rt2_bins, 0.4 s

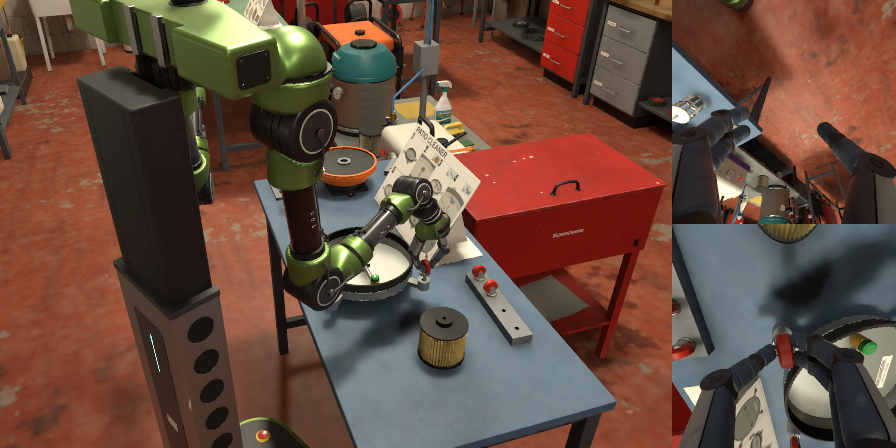R 492 -223 131, -7 3 -100, -89 44 8, 13, tips 0 -16 145, 12 13 146, -12 15 147. L 300 609 270, 13 8 -99, -42 91 2, 74, tips 0 46 146, 12 -45 147, -12 -45 146. Base. Camera -536 -1009 1099, 56 62 -55, 73 -68 -2

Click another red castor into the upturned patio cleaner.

0 129 128 128 128 128 128 255 128 127 129 128 128 128 128 128 128 128 128 128 128 128 128 104 128 128 128 128 128 128 128 128 128 128 128 128
